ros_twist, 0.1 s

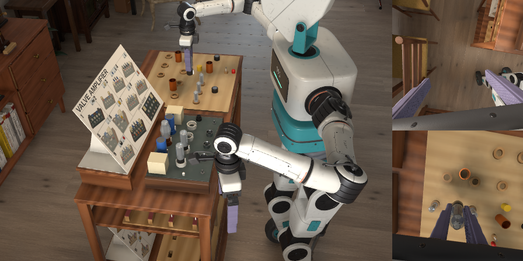R 409 -457 147, 1 -1 -100, -29 -96 1, 27. L 400 441 248, 0 0 -100, 0 -100 0, 128. Base. Camera 546 1246 1233, -7 -76 -65, -99 12 -4

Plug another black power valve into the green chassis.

right_twist: {linear: {x: -0.007, y: 0.231, z: 0.022}, angular: {x: 0.00, y: 0.00, z: 0.00}}
right_gripper: {position: 0.001}
left_twist: {linear: {x: 0.000, y: 0.000, z: 0.000}, angular: {x: 0.00, y: 0.00, z: 0.00}}
left_gripper: {position: 0.128}
cmd_vel: {linear: {x: 0.000, y: 0.000}, angular: {z: 0.00}}
